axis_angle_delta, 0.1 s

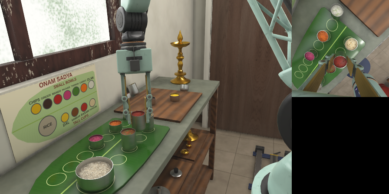R 542 -219 99, -8 14 -99, -86 -51 0, 50. Base. Camera 147 457 456, 44 -83 -34, -89 -45 -5

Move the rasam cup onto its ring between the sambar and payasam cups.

position: 0.1 0.1 -2.4; rotation: 0.77 0.32 -0.56 0.3; gripper: 4.1
base: 0.0 0.0 0.0
